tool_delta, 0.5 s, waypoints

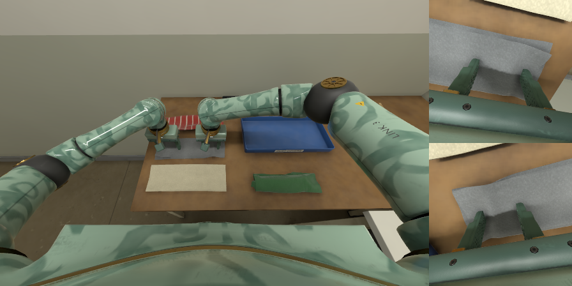R -14 531 316, -1 100 0, -100 -1 -1, 49. L -190 530 313, 3 100 -1, -100 3 1, 65. Base. Head 0 58. Camera 546, 0 85 53, 100 0 0

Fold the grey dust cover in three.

R500495503500500500522 L500504504501500499529 B500500500 E500500
